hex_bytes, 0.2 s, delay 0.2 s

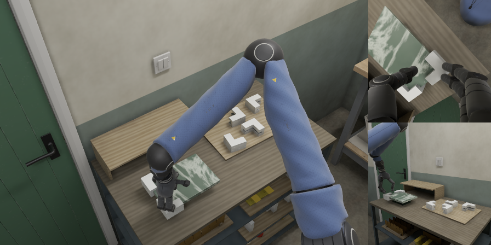R -98 1178 780, 6 98 20, -24 21 -95, 56, tips 0 -40 176, 15 39 178, -15 39 178. Base. Camera 1305, -3 71 71, 100 4 0

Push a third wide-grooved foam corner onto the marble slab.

89A5F687880183F91EB5B8008207FC8007E17FC8007F07FF800800800
